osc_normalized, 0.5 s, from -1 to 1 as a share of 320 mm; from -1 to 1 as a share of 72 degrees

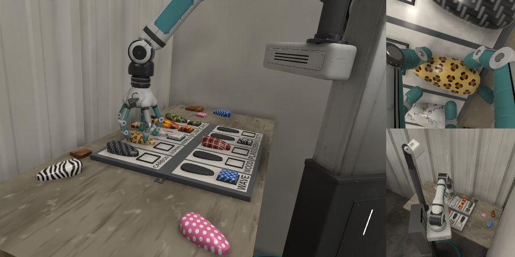R 215 595 48, 0 1 -100, 95 32 0, 80, tips 0 -51 146, 39 -13 145, 30 41 147, -24 34 145, -48 -15 146. Base. Camera -587 659 330, 91 -28 -31, -26 -96 9

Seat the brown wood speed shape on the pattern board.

[0.240, -0.168, 0.074, 0.002, 0.000, -0.195, -0.12, 0.000, 0.006, 0.000, 0.005, -0.001, 0.001, -0.006, -0.006, 0.000, -0.004, 0.006, 0.003, 0.004, 0.001, 0.000, 0.000, 0.000, 0.000]
